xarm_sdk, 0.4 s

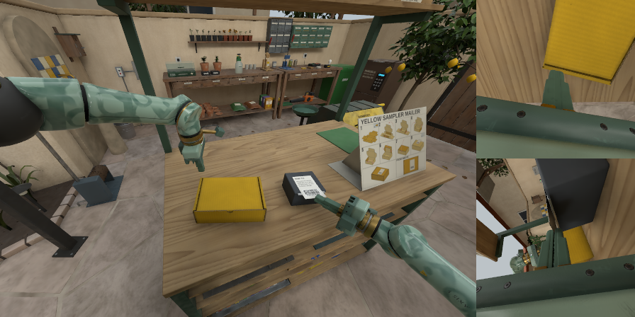R 517 -274 83, 73 67 -11, -13 -2 -99, 0. L 600 130 151, 10 -5 -99, -100 -3 -9, 0. Base. Head 0 37. Camera 173 -1 515, 80 0 -60, 0 -100 0
right.set_servo_cartesian([516.5, -273.6, 82.5, -96.2, 4.3, -47.7])
right.set_gripper_position(2)
left.set_servo_cartesian([600.3, 130.3, 150.6, -174.6, -3.1, -88.4])
left.set_gripper_position(0)
base.move(0.0, 0.0, 0.0)
head.move(0.0, 37.1)

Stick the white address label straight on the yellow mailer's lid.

right.set_servo_cartesian([522.5, -253.0, 144.9, -96.4, 4.4, -48.9])
right.set_gripper_position(1)
left.set_servo_cartesian([605.6, 107.4, 148.3, -174.1, -0.1, -87.9])
base.move(0.3, 0.1, 0.1)
